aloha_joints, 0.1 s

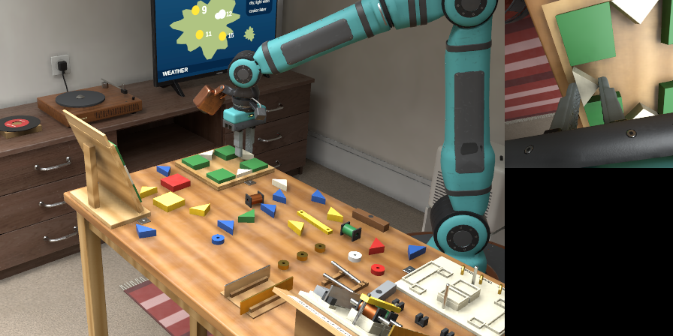R joints 43 3 114 0 63 40, 492 -401 38, 0 0 -100, 99 13 0, 25. Base. Camera 1343 897 702, -51 -75 -42, -83 55 3
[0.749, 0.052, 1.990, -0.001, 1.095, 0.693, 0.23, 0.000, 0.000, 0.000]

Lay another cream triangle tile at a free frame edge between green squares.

[0.751, 0.056, 1.999, -0.001, 1.082, 0.691, 0.14, 0.000, 0.000, 0.000]
